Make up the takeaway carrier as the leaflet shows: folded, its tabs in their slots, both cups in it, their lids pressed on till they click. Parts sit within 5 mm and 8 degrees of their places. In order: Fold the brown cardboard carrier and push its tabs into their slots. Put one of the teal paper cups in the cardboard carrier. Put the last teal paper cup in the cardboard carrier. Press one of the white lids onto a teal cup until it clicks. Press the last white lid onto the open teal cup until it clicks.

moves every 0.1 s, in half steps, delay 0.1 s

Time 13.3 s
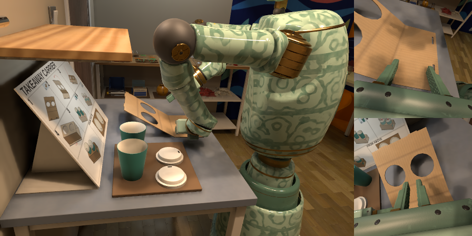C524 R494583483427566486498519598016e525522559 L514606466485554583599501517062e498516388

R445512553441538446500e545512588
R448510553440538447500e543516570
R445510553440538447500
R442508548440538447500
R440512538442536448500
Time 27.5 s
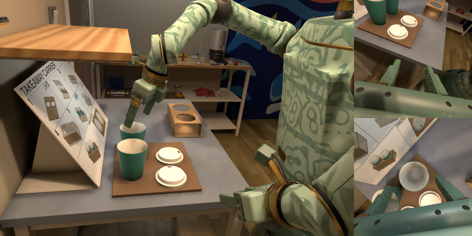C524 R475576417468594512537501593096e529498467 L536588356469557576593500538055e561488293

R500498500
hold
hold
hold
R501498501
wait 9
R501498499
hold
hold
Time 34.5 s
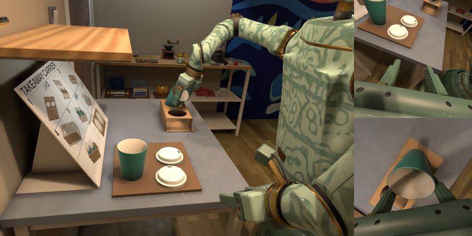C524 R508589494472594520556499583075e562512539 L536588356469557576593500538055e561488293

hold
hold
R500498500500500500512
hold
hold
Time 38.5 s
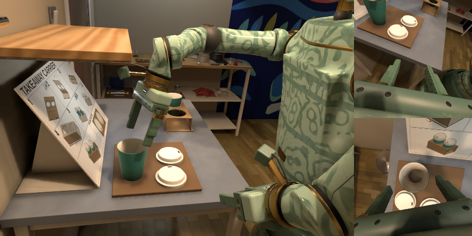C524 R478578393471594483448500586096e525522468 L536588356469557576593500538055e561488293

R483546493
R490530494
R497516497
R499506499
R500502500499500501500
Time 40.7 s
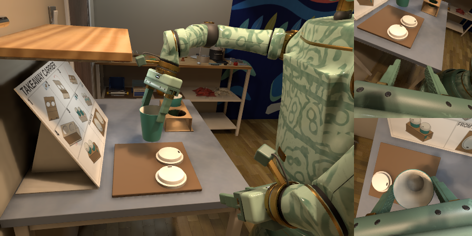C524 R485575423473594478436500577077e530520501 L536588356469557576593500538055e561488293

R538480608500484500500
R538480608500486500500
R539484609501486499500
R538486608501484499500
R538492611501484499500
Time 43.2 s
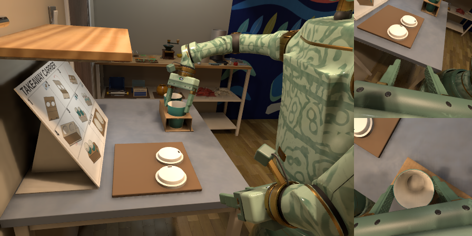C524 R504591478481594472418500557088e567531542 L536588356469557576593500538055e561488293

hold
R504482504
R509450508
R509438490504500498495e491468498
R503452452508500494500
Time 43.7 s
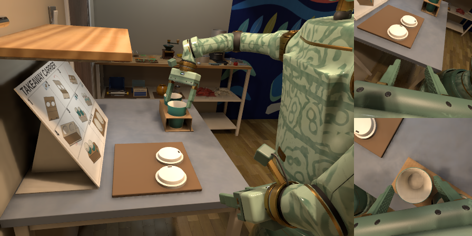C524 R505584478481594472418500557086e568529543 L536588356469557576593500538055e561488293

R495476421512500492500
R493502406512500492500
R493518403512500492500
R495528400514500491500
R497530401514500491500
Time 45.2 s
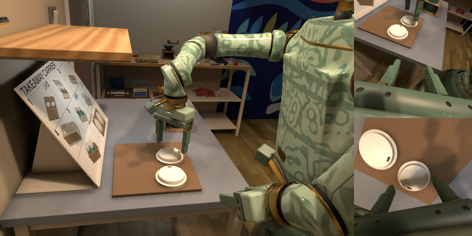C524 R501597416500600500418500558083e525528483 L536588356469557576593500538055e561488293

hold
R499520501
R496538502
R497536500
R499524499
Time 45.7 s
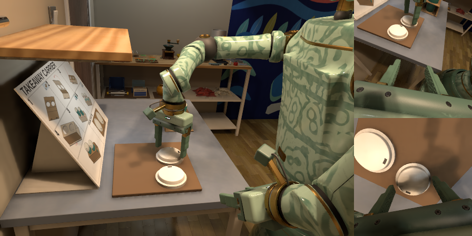C524 R500602416500600500418500558083e526531482 L536588356469557576593500538055e561488293

R500514500
R500506503
R500502503
hold
hold
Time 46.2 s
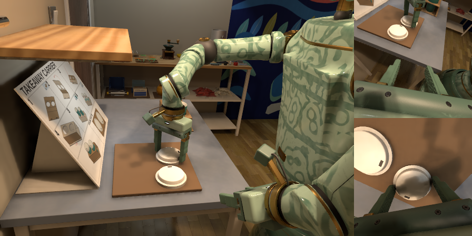C524 R500605416500600500418500558083e526534482 L536588356469557576593500538055e561488293

R501500499500500500488
hold
hold
hold
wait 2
R500474530
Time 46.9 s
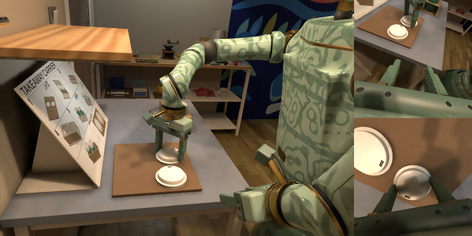C524 R500605416500600500418500558073e526533482 L536588356469557576593500538055e561488293

R501448559500502500500
R499436582500504500500
R499438595
R499438601501504499500
R501442602
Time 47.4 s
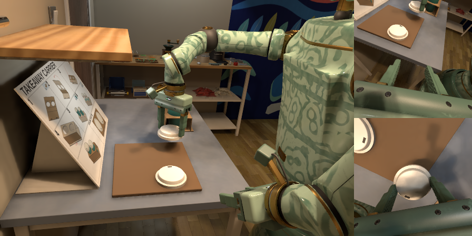C524 R500591435499600500419500559073e529525498 L536588356469557576593500538055e561488293

R501444605500504500500
R499448606500504500500
R500460609501504499500
R503474612501504499500
R504484616500504500500
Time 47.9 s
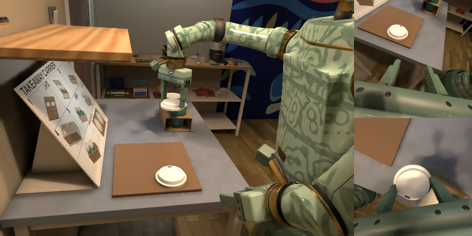C524 R500578464500600500422500562073e540518520 L536588356469557576593500538055e561488293

R504494616500504500500
R506504617501504499500
R505510609501504499500
R503506564
R501502523
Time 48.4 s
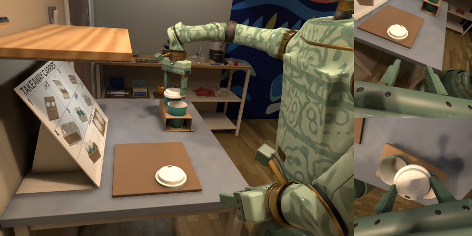C524 R502579494500600500424500565073e558520537 L536588356469557576593500538055e561488293

hold
hold
R496504531
R494508558
R495510549
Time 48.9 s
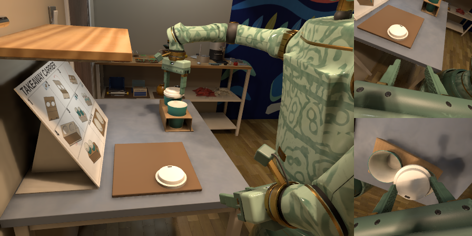C524 R501579497500600500424500565073e560520539 L536588356469557576593500538055e561488293

R497512521
R498514506
R500514500
R500514500
R501516501
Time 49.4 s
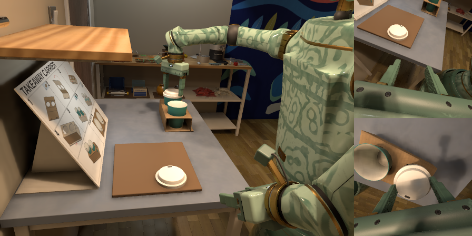C524 R500583504501600500424500565073e562522540 L536588356469557576593500538055e561488293

R500518500
R501520499
R501522501500500500500
hold
hold
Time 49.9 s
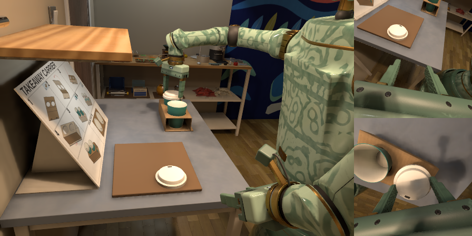C524 R500585504499600500424500565073e562523540 L536588356469557576593500538055e561488293

R501510501500500500510
R501496499500500500511
R501470490
R503442473
R505452437500496500500
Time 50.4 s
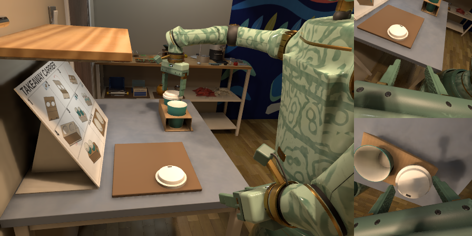C524 R500581502500600500424500565084e562522540 L536588356469557576593500538055e561488293

R504480408501494499500
R503502391501494499500
R503512388500494500500e442492451
R504518389499494499500e441494446
R504520389499494499500
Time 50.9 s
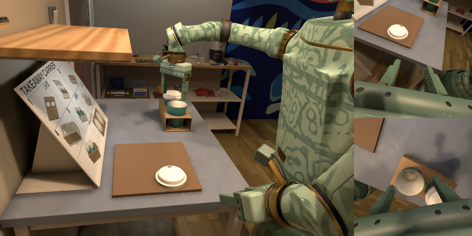C524 R501578476500600501421499561084e550518531 L536588356469557576593500538055e561488293

R504524386500494500500
R504524389499494501500
R504522389499494501500
R504522389499494501500
R504524386499494499500
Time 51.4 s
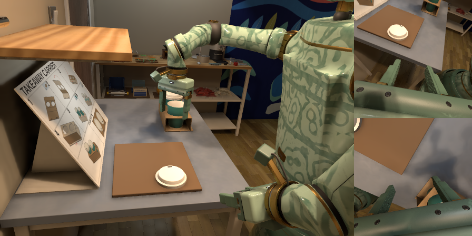C524 R501584448500600501418499557084e534520511 L536588356469557576593500538055e561488293

R503524388499494499500
R504522389499494501500
R504522389499494501500
R503524391499494501500
R503524388499494501500
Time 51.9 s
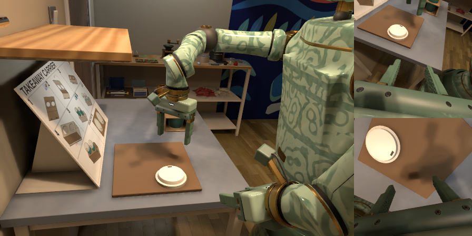C524 R502591414501600501415500552084e525524484 L536588356469557576593500538055e561488293

R503524388499494501500
R505524395499494501500
R503514436
hold
hold
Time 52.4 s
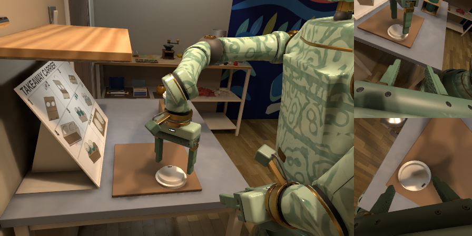C524 R503597390500600501412500548084e526529457 L536588356469557576593500538055e561488293

hold
hold
hold
R499500501
R497500500
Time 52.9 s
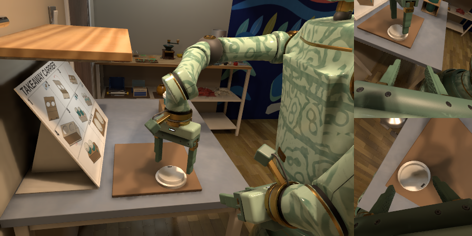C524 R503597391500600500412500548084e526529458 L536588356469557576593500538055e561488293

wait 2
R501498501
hold
R499508501
R497528500
R497536500
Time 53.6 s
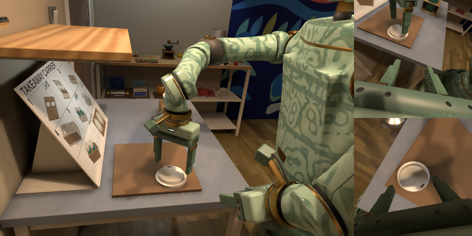C524 R502597391500600500412500548084e526530458 L536588356469557576593500538055e561488293

R499530501
R500518500
R500510500
R500504500
hold
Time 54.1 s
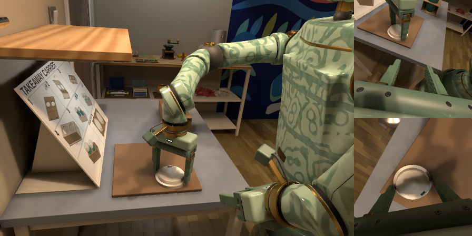C524 R502604391500600501412500548084e527535457 L536588356469557576593500538055e561488293

hold
R501500501500500500487
hold
hold
R500500500
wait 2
R500472530500520500500
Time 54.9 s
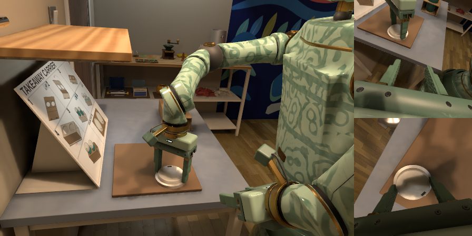C524 R502605391500600501412499548073e527535457 L536588356469557576593500538055e561488293

R500448564500542500500
R498444589499556499500
R498452605499566499500
R497456615501574499500
R499460613501574499500
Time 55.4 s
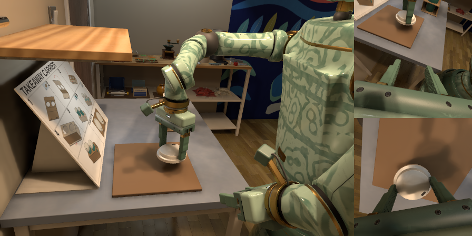C524 R501594409499600500438500578073e525524476 L536588356469557576593500538055e561488293

R497460615501576499500
R499462616500576497500
R497462618500576497500
R497462615501574499500
R497462615501576499500
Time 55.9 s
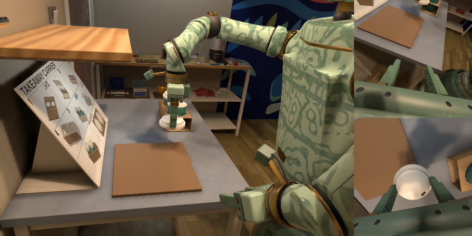C524 R501584439500600500503500600073e531511503 L536588356469557576593500538055e561488293

R499464606501570499500
R501476568501544499500
hold
hold
hold
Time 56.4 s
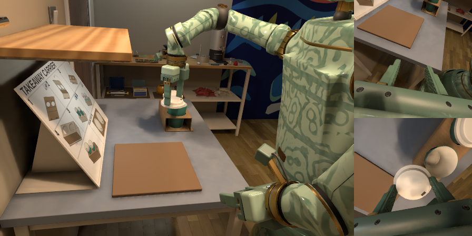C524 R500577460500600500549500587073e541505518 L536588356469557576593500538055e561488293

R508504534
R515510567
R519512578
R519512573
R513512552
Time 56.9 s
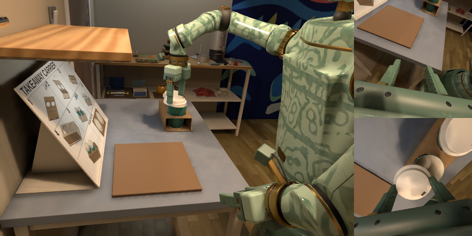C524 R503579471500600500548500587073e547507526 L536588356469557576593500538055e561488293

R506512529
R502512513
R502514504
R500516500
R500518500
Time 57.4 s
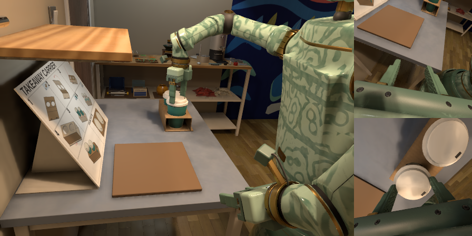C524 R505582479500600500548499588073e552510531 L536588356469557576593500538055e561488293

R500518500
R501518501
R501520501
hold
hold
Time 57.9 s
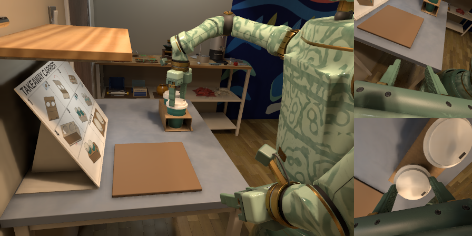C524 R505585479500600501548500588073e551511531 L536588356469557576593500538055e561488293

R501508501499500499510
R504494501
R510456501
R523418499
R551404497
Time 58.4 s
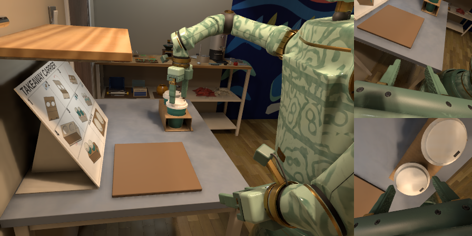C524 R506579479500600500548500588083e552510532 L536588356469557576593500538055e561488293

R568412496
R547448499
R518480500
hold
hold
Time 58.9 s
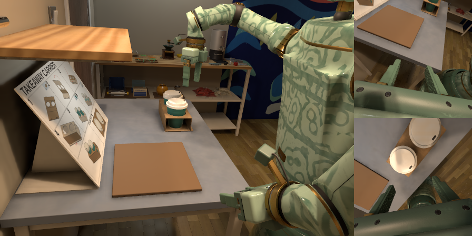C524 R516564479500600500548500588083e560501535 L536588356469557576593500538055e561488293

hold
hold
hold
hold
hold
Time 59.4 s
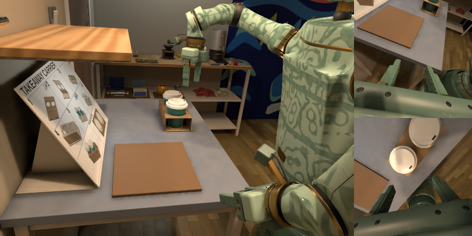C524 R516564479500600500548500588083e560501535 L536588356469557576593500538055e561488293

hold
hold
hold
hold
hold
